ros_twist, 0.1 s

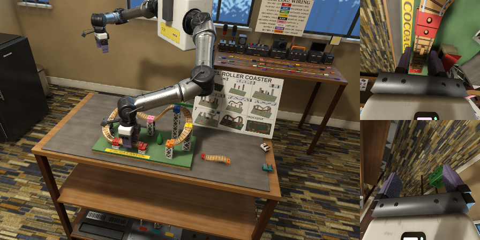R 386 -339 208, 0 0 -100, 0 -100 0, 94. L 553 444 74, 0 0 -100, -69 -72 0, 40. Base. Camera 851 1215 782, -48 -66 -58, -83 55 6

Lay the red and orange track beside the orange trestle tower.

right_twist: {linear: {x: 0.000, y: 0.000, z: 0.000}, angular: {x: 0.00, y: 0.00, z: 0.00}}
right_gripper: {position: 0.094}
left_twist: {linear: {x: -0.036, y: 0.025, z: 0.090}, angular: {x: 0.00, y: 0.00, z: 0.00}}
left_gripper: {position: 0.048}
cmd_vel: {linear: {x: 0.000, y: 0.000}, angular: {z: 0.00}}
